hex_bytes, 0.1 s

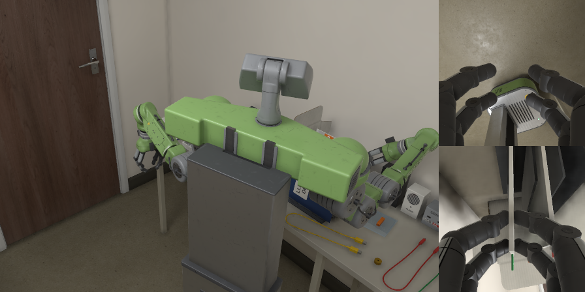R 620 996 1437, -56 68 48, -74 -14 -66, 0, tips 18 -7 146, 18 7 146, -18 7 146, -18 -8 146. L -266 1092 1493, 0 100 0, 86 0 51, 33, tips 18 25 147, 18 -25 147, -18 -25 147, -18 25 147. Base. Camera 1198, 1 55 83, 100 -2 0

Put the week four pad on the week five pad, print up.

7F58037E97F97F7803FFF800800800800800800800800800800800800800800800800800800BBE800800800800800800800800800800800800800800800
